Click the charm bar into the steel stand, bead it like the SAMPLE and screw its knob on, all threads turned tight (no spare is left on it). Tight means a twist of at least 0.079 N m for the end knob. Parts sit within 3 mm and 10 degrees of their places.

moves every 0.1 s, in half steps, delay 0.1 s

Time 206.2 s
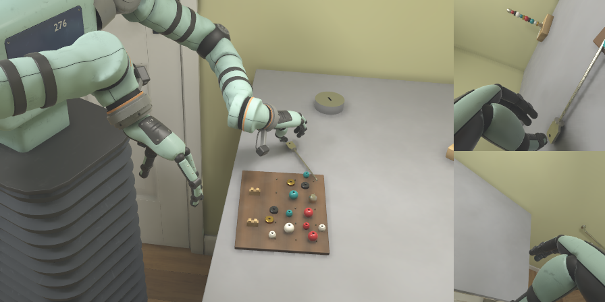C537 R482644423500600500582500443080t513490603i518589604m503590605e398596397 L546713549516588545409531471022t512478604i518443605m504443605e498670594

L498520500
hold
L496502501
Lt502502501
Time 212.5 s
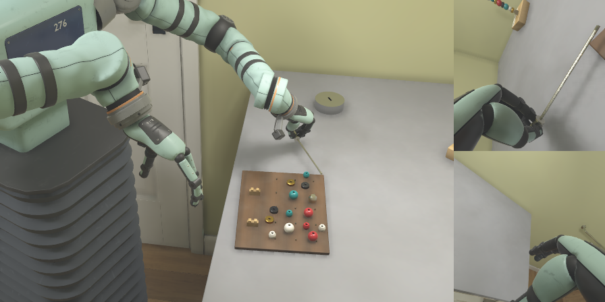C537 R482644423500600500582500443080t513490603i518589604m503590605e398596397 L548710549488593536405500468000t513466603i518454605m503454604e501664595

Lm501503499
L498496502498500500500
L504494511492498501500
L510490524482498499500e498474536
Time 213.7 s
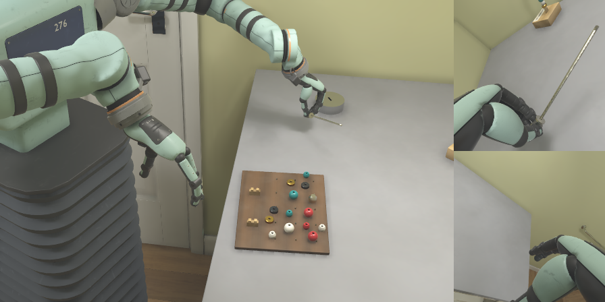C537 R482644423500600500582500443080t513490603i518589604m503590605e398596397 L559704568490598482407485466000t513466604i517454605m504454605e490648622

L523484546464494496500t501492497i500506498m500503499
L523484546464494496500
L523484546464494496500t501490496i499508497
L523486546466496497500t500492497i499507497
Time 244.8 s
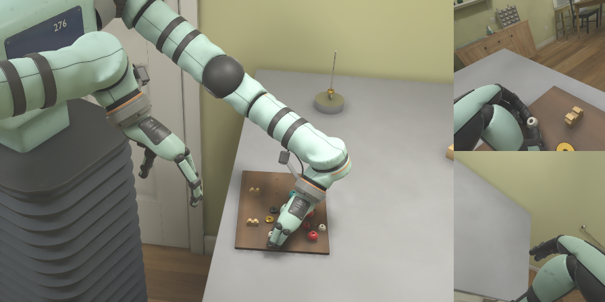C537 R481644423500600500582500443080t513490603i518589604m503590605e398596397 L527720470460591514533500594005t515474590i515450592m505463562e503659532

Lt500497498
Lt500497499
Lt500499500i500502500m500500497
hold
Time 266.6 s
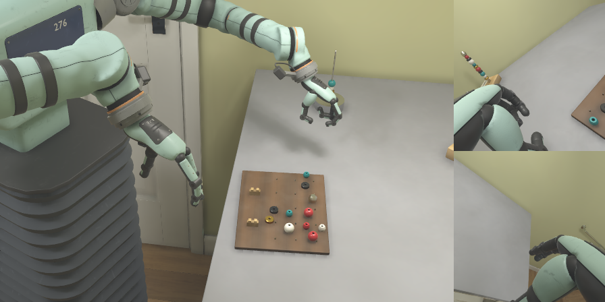C537 R482644423500600500582500443080t513490603i518589604m503590605e398596397 L558700534491596475406500534016t514481591i514440591m506464562e494661610

L471548416507506497500
L475538431507504497500
L482526448504504499500
L490514474
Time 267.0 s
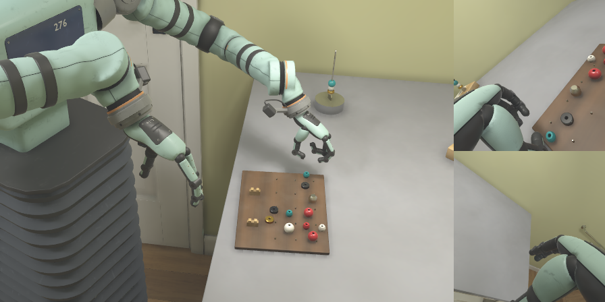C537 R482644423500600500582500443080t513490603i518589604m503590605e398596397 L552710517492598480408500538016t514481591i514440591m506464562e496669598

hold
L496496501
hold
L498498500
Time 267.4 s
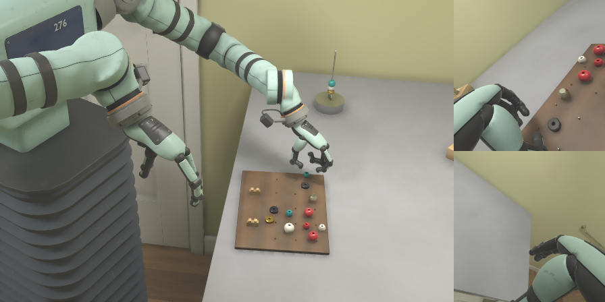C537 R482644423500600500582500443080t513490603i518589604m503590605e398596397 L551711515492598480408500539016t514481591i514440591m506464562e496670597

L496506489
L491516480500502498500
L489524480
L491526482
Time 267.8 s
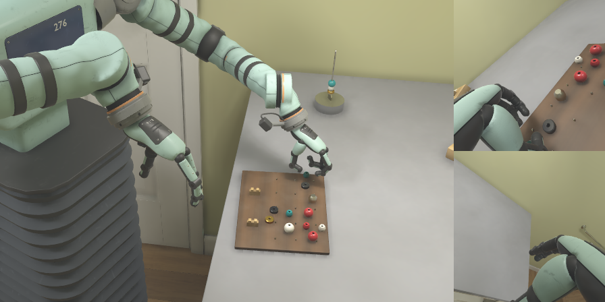C537 R482644423500600500582500443080t513490603i518589604m503590605e398596397 L551714512492598481408500540016t514481591i514440591m506464562e495672594

L494524489
L497520495
L498510500
hold
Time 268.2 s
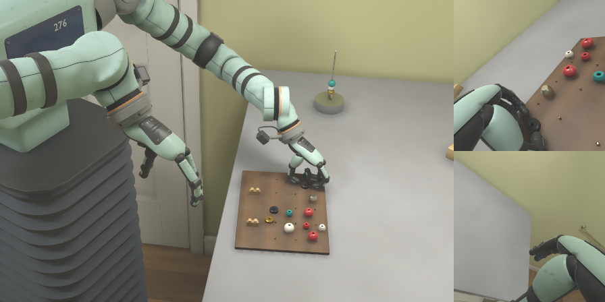C537 R482644423500600500582500443080t513490603i518589604m503590605e398596397 L550719510492598481408500540016t514481591i514440591m506464562e494674592

L498500502
hold
Lt500497500i500503500
L498500502t500495500i500505500
hold
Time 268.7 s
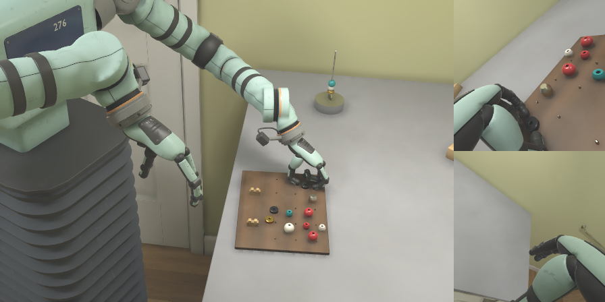C537 R481644423500600500582500443080t513490603i518589604m503590605e398596397 L550720510492598481408500540015t515480590i514442591m506464562e494675592

L498500502i501505500
Li501505500
Lt500498500i501505500
Lt500501500i499500500
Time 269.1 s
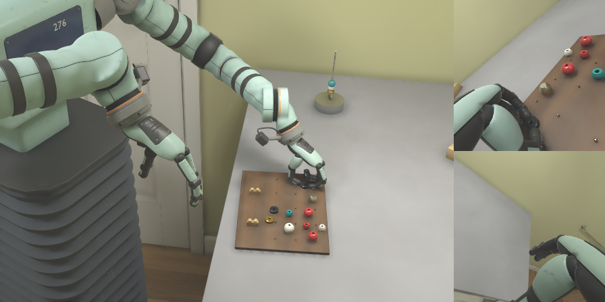C537 R481644423500600500582500443080t513490603i518589604m503590605e398596397 L549720510492598481408500540008t515477590i515448592m506464562e494675592

Lt500499499i500501499m500500499
Lt500497499i501503498m500500497
hold
Lt500496500i501504499m500500497
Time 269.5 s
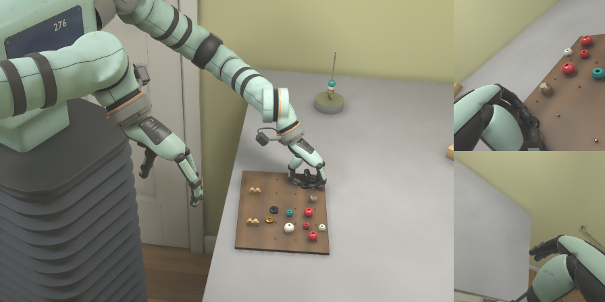C537 R482644423500600500582500443080t513490603i518589604m503590605e398596397 L550720510492598481408500540007t515476589i515448591m506464560e494675592

Li500505499m500500497
hold
Lt500496499m500500497
hold
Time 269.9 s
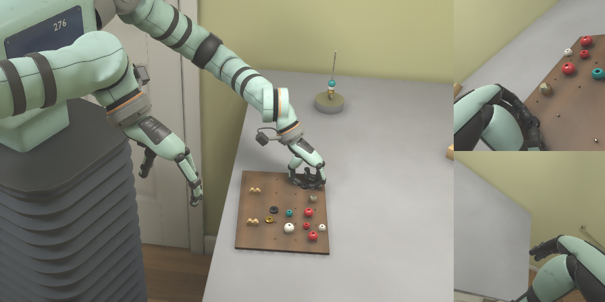C537 R481644423500600500582500443080t513490603i518589604m503590605e398596397 L550720510492598481408501540006t515475590i515449591m506463556e494675592

hold
L500482502m500500498
L501462506
L506448525500498500500t500498499i501504498m500499498
L512444549500496500500t500499499i501503499m500499500
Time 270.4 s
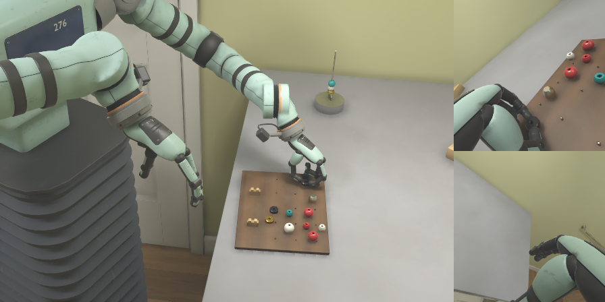C537 R482644423500600500582500443080t513490603i518589604m503590605e398596397 L550715512492598481408501539006t515475590i515448592m506463554e495672595

L519446570500496500500m500500502
L523450583500494500500t500498499
L524452587500494500500i500504498
L525454585502494502500t500497499
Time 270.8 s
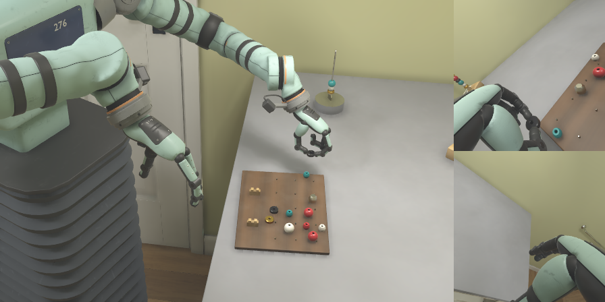C537 R482644423500600500582500443080t513490603i518589604m503590605e398596397 L555704528493598480406501535007t515475590i515448592m506463556e494662608

L527454585502494500500i500505498m500500499
L527454585500494500500i501504498
L525454585500494500500t500499499i501503499
L524454587500494500500t500498499m500500501
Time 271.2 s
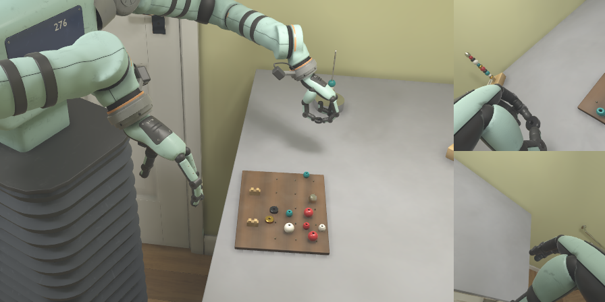C537 R482644423500600500582500443080t513490603i518589604m503590605e398596397 L561695544494598480405500532007t515475590i515449592m506463555e492652617

L524452587500494500500m500500501e485454532
L524452587502492500500t500497499i500504498e484464526
L523454585502494500500i500505498m500499499
L523456583502494500500t500496498m500499498
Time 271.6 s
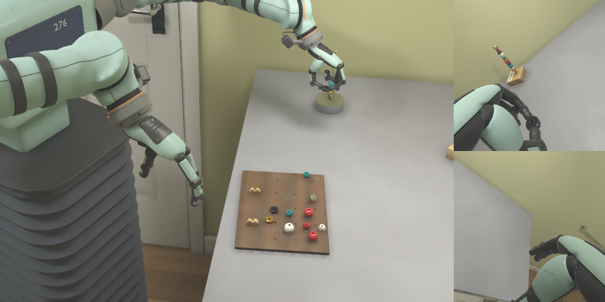C537 R482643424500600500582500443080t513490603i518589604m503590605e398596397 L567684566495598480404500526007t515475590i515448592m506463556e487640626

L525458583500494500500
L525464583500494500500m500500498
L523476583502494500500
L520486576502494500500
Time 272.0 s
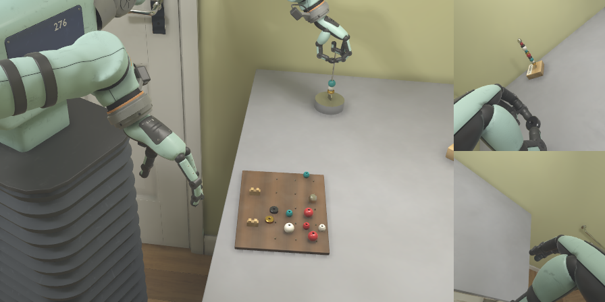C537 R482644424500600500582500443080t513490603i518589604m503590605e398596397 L574676585495598479403500522007t515475590i515449592m506462553e485636629

L517494559
L510498540502498498500
L503500521
Lt500497499
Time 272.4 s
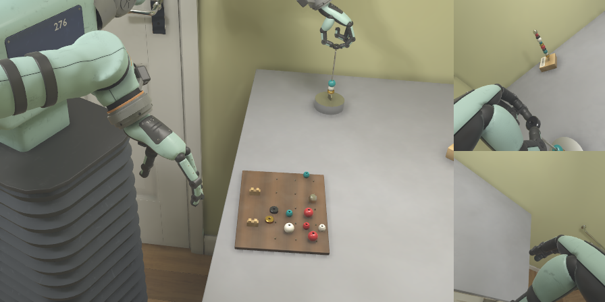C537 R482644424500600500582500443080t513490603i518589604m503590605e398596397 L577676596496598479402500520007t515475590i515449592m506462553e485636629

Lt500499499i501503498m500500501
Lt500499500m500500502
Lm500501503
L498502502i500503499
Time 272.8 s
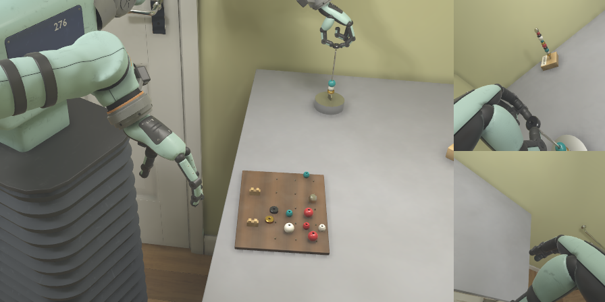C537 R482644423500600500582500443080t513490603i518589604m503590605e398596397 L577676597496598480402500520007t515476591i515448592m506463554e485636629

L498508502
L496510499
L496508499
hold
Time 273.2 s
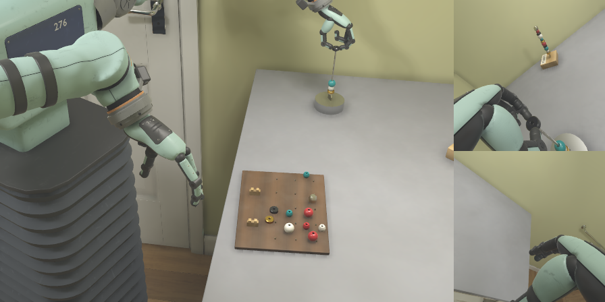C537 R482644424500600500582500443080t513490603i518589604m503590605e398596397 L577678598496598480402500520007t515476591i515449592m506463556e485638628

L496498499
hold
hold
L498504500492500501500
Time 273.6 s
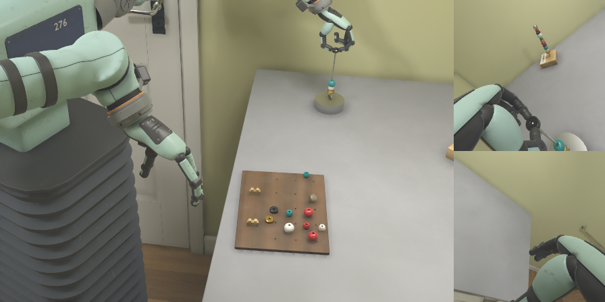C537 R482644424500600500582500443080t513490603i518589604m503590605e398596397 L577679598496598480402500520007t515476591i515448592m506463556e485638628

L498512500483500503500
L498520502477500504500
L498528502473500504500
L496540501477500504500
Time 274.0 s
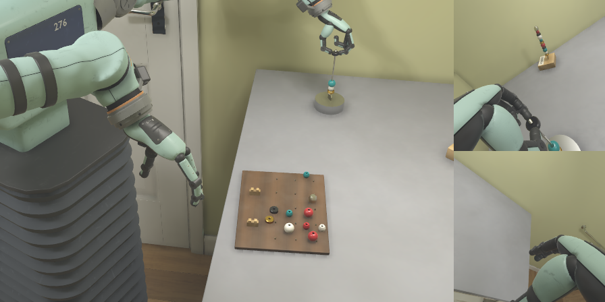C537 R482644424500600500582500443080t513490603i518589604m503590605e398596397 L577682597494595469402500520007t515476591i515448592m506463556e485643627

L496550501485500504500
L498554500492500501500
L496552499
L496538499t500497498m500500501
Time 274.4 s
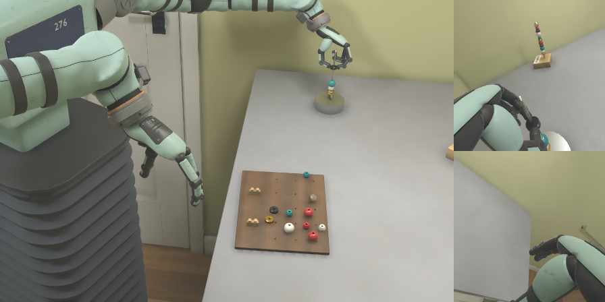C537 R482644424500600500582500443080t513490603i518589604m503590605e398596397 L577695597491590457402500520007t515476591i515448592m506463556e486654622

L496524499t500498499
L496510499
hold
hold
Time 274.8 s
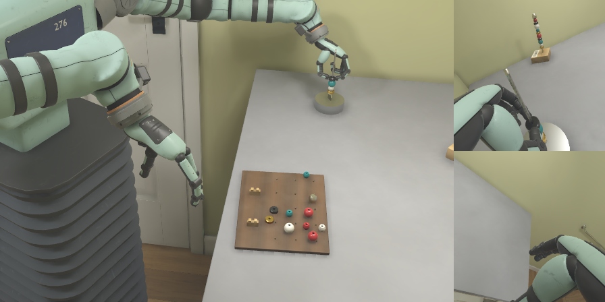C537 R482644424500600500582500443080t513490603i518589604m503590605e398596397 L577700597491590457402500520007t515476591i515448592m506463557e486656621

hold
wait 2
L498494500
hold
hold
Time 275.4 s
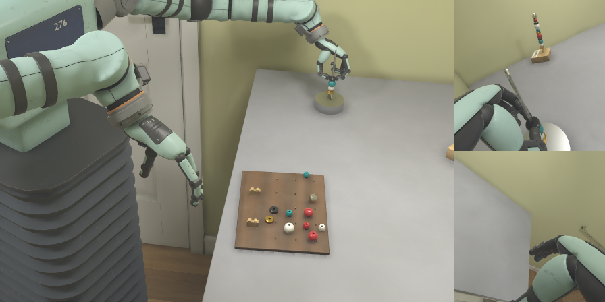C537 R482644424500600500582500443080t513490603i518589604m503590605e398596397 L577700597491590457402500520007t515476591i515448592m506463557e486655621

hold
Lt500499499i500501499
L496494499t500500499i500501500
L496492499t500501500i500499500
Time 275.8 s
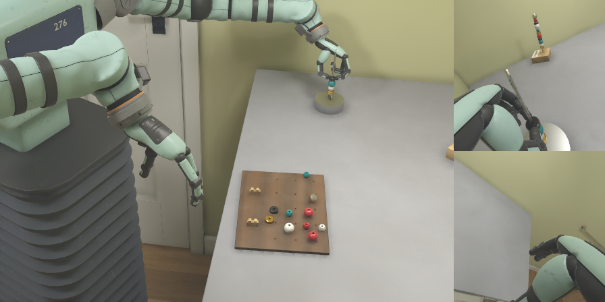C537 R482644424500600500582500443080t513490603i518589604m503590605e398596397 L577700597491590457402500520007t515476590i515448592m506463557e486655621

L498488502t500502500i500498500
L498474502t500503501i500498500
L497456504t500503500i500497500
L498430510t499506500i499493500m500500502
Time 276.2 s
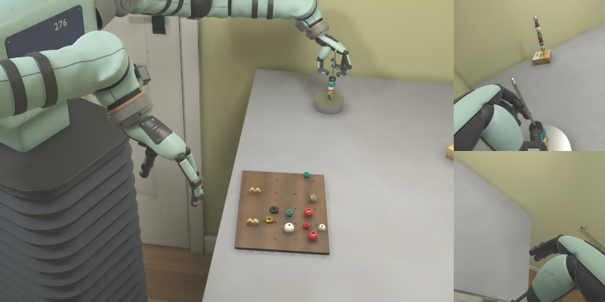C537 R482644424500600500582500443080t513490603i518589604m503590605e398596397 L577695598492590457402500520011t515479591i515445592m506463557e486653623

L498406512t499503500m500500504
L497398504t499502500i499496499m500500504
L494402487m500500503
L486428451
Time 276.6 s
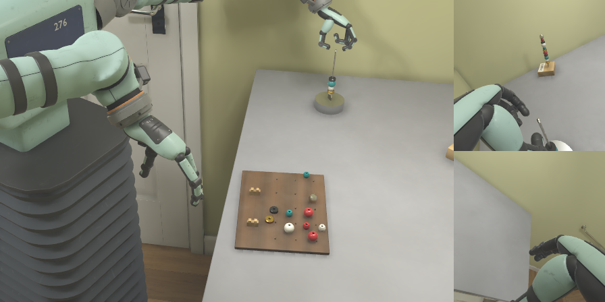C537 R482644424500600500582500443080t513490603i518589604m503590605e398596397 L577674598492590457402500520018t514482591i514440591m506464561e486641627

L479460420500502500500m500500501
L477488405500508500500
L476510401500514500500
L477524403498518500500
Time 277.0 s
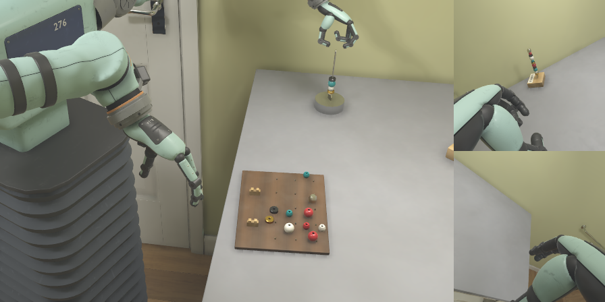C537 R482644423500600500582500443080t513490603i518589604m503590605e398596397 L573671579489590459403500525018t514482591i514440591m506464562e486639627

L477534405498520500500
L477538405500522500500
L477538405500522500500
L477538405498522500500
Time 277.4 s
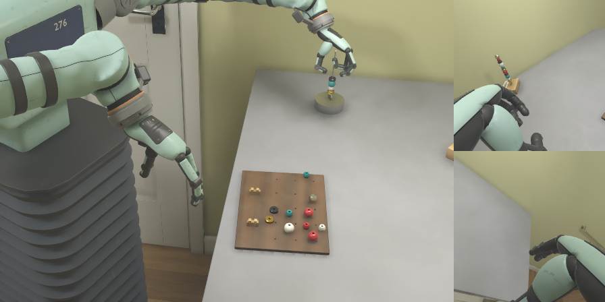C537 R482644424500600500582500443080t513490603i518589604m503590605e398596397 L569678561483590461408500538018t514482591i514440591m506464562e490643623

L477538405498522500500
L477538403500522498500
L477538403500522498500e525548445
L477536405500522500500
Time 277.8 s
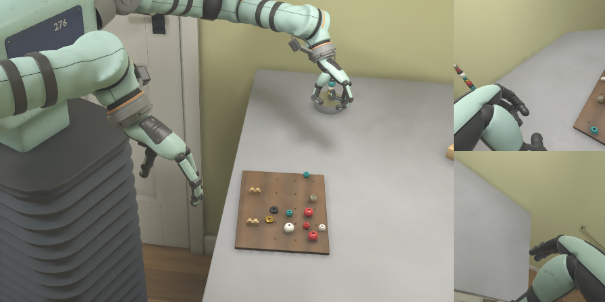C537 R482644424500600500582500443080t513490603i518589604m503590605e398596397 L563689537477591465416500555018t514482591i514440591m506464562e497654611

L477536407500522500500
L477536407498520498500
L475536407498520498500
L477536407500520500500
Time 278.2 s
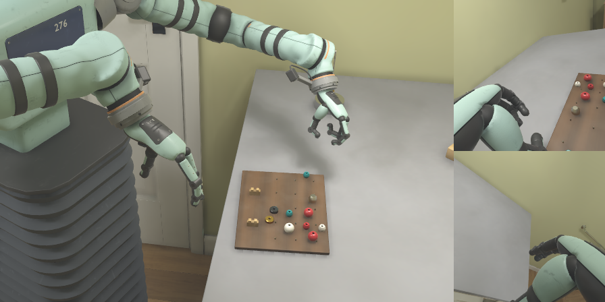C537 R482644423500600500582500443080t513490603i518589604m503590605e398596397 L559698516471590469427500568018t514482591i514440591m506464562e502662597

L477536407500520500500
L479536407500520498500
L480534412500520498500
L481526428500516498500
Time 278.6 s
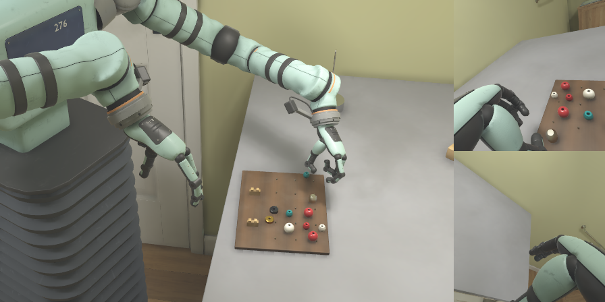C537 R482644423500600500582500443080t513490603i518589604m503590605e398596397 L554707496466590474439499579018t514482591i514440591m506464562e505667579

L484518449500512498500
L490508474
L497500493
hold
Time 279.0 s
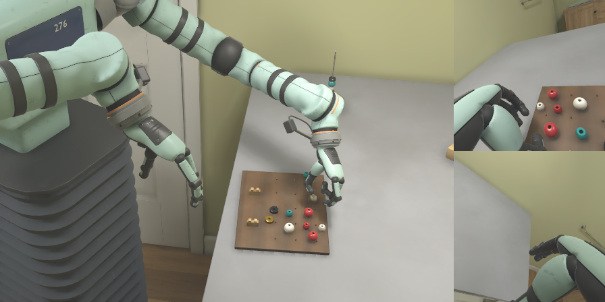C537 R482644423500600500582500443080t513490603i518589604m503590605e398596397 L552710488465591476443500582018t514482591i514440591m506464562e506668572

hold
hold
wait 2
L500498502
hold
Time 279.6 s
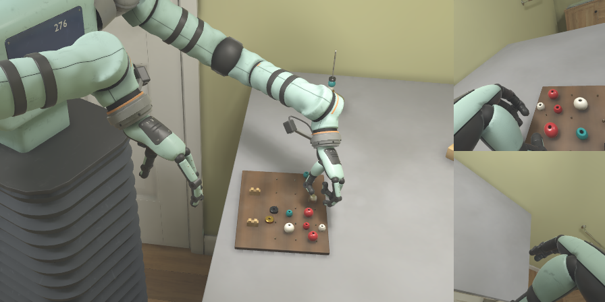C537 R482644423500600500582500443080t513490603i518589604m503590605e398596397 L552710488466591476443500582018t514482591i514440591m506464562e506668572

hold
L489506494500496500500
L478516488498490500500
L476522488498488500500
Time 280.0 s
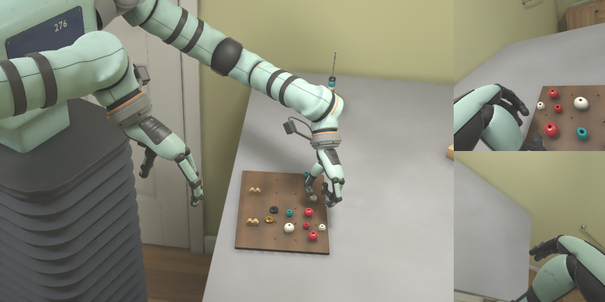C537 R482644423500600500582500443080t513490603i518589604m503590605e398596397 L552711488466591476442500581018t514482591i514440591m506464562e505669572

L479526491500490500500
L489524494
L494520499
L496512501
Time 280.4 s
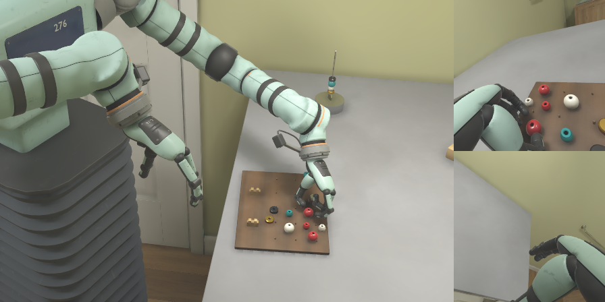C537 R481644423500600500582500443080t513490603i518589604m503590605e398596397 L548717485467591473436500577018t514482591i514440591m506464562e502672573

hold
hold
hold
Lt501495500i501505500
L500494500
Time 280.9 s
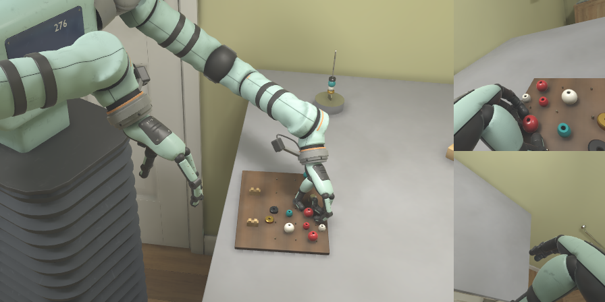C537 R482644423500600500582500443080t513490603i518589604m503590605e398596397 L548719486467591473436500577017t514482591i514440591m506464562e501673572

hold
Li500505501
Lt500498500
Lt500498500i500505500
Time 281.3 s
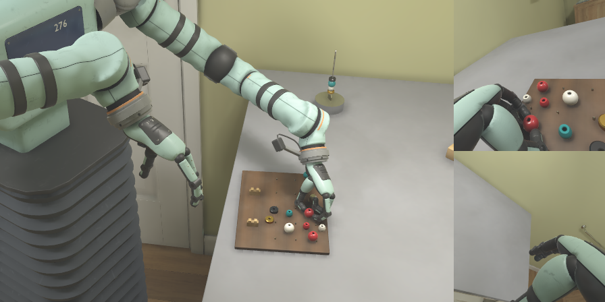C537 R482644423500600500582500443080t513490603i518589604m503590605e398596397 L548719485467591473436500577009t515477591i515446592m506464562e502673572

Lt499501499i500501499
Lt500498498i501503497m500500498
Lt500497498i501503497m500500497
Lt501495498i501505498
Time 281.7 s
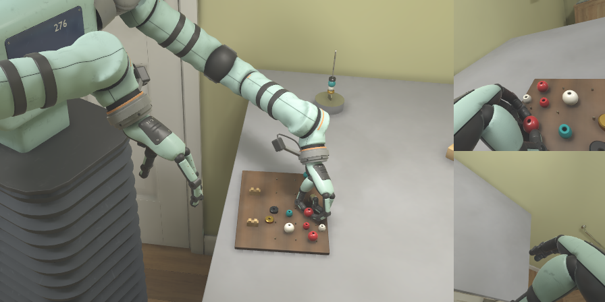C537 R482644423500600500582500443080t513490603i518589604m503590605e398596397 L548719485467591473436500577008t514477590i515447591m506464560e502673572

Lm500500497
hold
Lt500497499m500500497
hold
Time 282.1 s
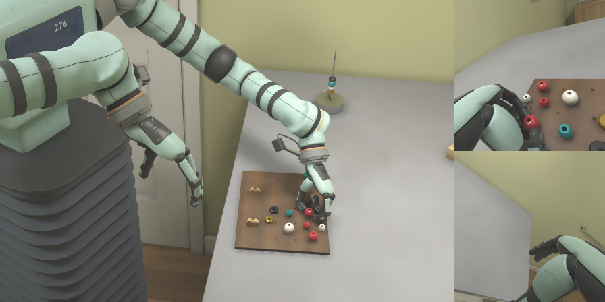C537 R482644423500600500582500443080t513490603i518589604m503590605e398596397 L548719485467591473436500577008t515476590i515447591m506463557e502673572

hold
Lm500500498
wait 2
L498486502m500499498
L498468502
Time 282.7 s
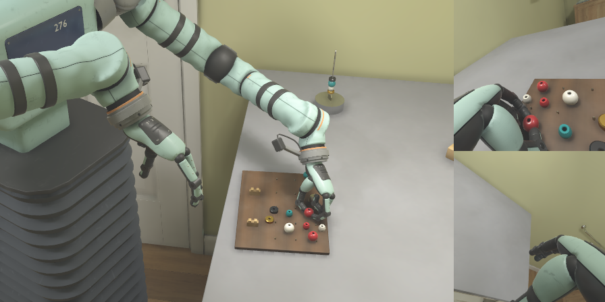C537 R482644423500600500582500443080t513490603i518589604m503590605e398596397 L548718485467591473436500577008t515476590i515447591m506463554e502673573

L503454519500496500500
L510448550500492500500
L518448578500488500500
L521454593500484500500e490482571
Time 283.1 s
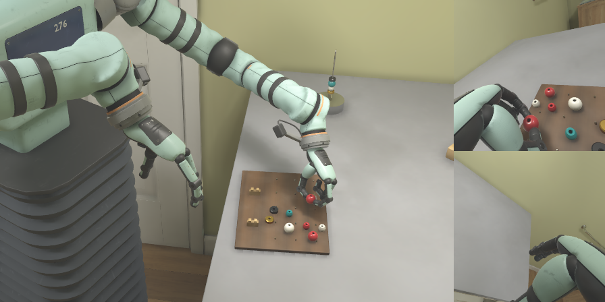C537 R482644423500600500582500443080t513490603i518589604m503590605e398596397 L550709493469591472433500574008t515476590i515447591m506462553e503669583

L522458599500482502500
L522460599500482502500
L522460599500484500500
L522460599500484500500
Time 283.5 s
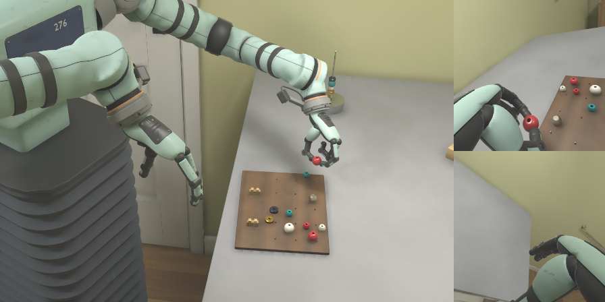C537 R482644424500600500582500443080t513490603i518589604m503590605e398596397 L555701512473591468424500565008t515476590i515447591m506462553e500665596

L524460599500482502500
L524460599500482502500
L522458599500482500500
L520458599500484500500
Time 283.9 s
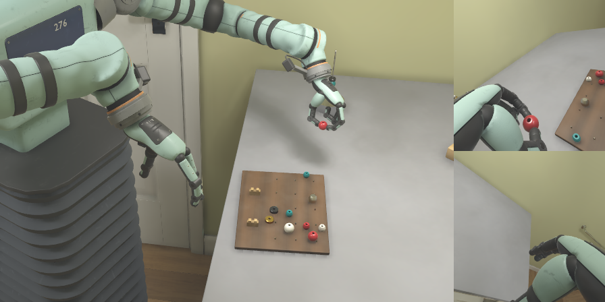C537 R482644423500600500582500443080t513490603i518589604m503590605e398596397 L561692537477590464415500553008t515476590i515447591m506462553e495654614

L521460597502484500500e477468539
L523460597502482500500
L523460597500482500500
L523460597500482500500
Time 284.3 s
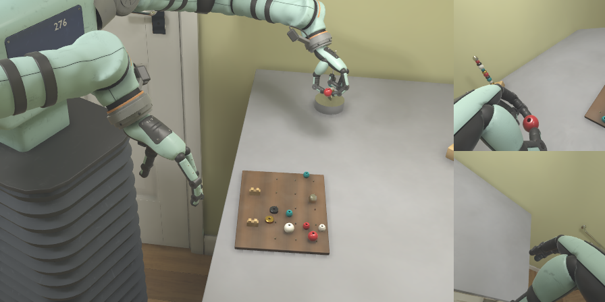C537 R482644424500600500582500443080t513490603i518589604m503590605e398596397 L567683559482590461409500541008t515476590i515447591m506462553e489646623

L523462597502482500500
L521464595502484500500
L519470592500484500500
L520482590500484500500
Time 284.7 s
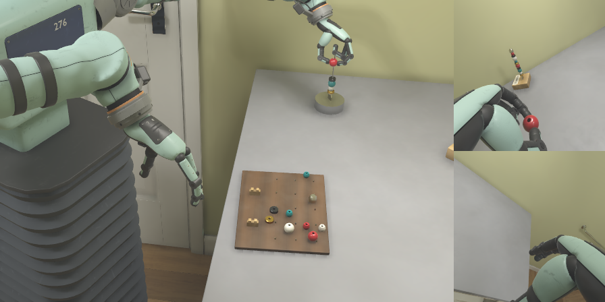C537 R482644424500600500582500443080t513490603i518589604m503590605e398596397 L572676578487590459405500530008t515476590i515447591m506462553e486641626

L518492578502486500500
L513498559502490498500
L506500535502494498500
L500500512
